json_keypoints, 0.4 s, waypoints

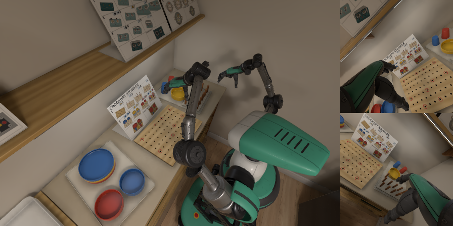R 318 -436 1235, 0 1 -100, 100 4 0, 96, tips 15 -12 123, 24 105 124, 6 106 125, -10 40 66, -22 39 60. L 485 -58 1326, 0 0 -100, -100 0 0, 96, tips 15 12 123, 21 -106 124, 4 -106 125, -13 -107 122, -28 -104 102. Base. Camera 190 495 1895, 34 -56 -75, -83 -55 4
{"right": {"points": [318.3, -437.0, 1354.8, 260.3, -438.5, 1234.8, 376.2, -433.7, 1234.8], "thumb": [15.1, -12.3, 123.0], "index": [23.9, 105.4, 124.4], "middle": [5.9, 106.3, 125.3], "ring": [-9.7, 39.6, 65.9], "little": [-21.5, 39.3, 59.6]}, "left": {"points": [485.3, -58.8, 1445.8, 427.1, -58.4, 1325.9, 543.1, -58.4, 1325.7], "thumb": [15.1, 12.0, 123.1], "index": [21.1, -105.7, 124.2], "middle": [4.0, -106.2, 125.3], "ring": [-12.5, -106.9, 121.5], "little": [-28.1, -104.4, 102.2]}, "base": [0.0, 0.0, 0.000]}

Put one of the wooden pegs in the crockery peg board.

{"right": {"points": [372.7, -384.2, 1317.8, 317.5, -410.3, 1199.4, 419.6, -355.3, 1196.4], "thumb": [14.9, -12.0, 123.1], "index": [23.1, 105.6, 124.2], "ring": [-9.7, 39.7, 65.8], "little": [-21.4, 39.3, 59.5]}, "left": {"points": [485.4, -58.8, 1445.7, 427.2, -58.4, 1325.8, 543.2, -58.4, 1325.6]}, "base": [0.1, 0.1, -0.001]}
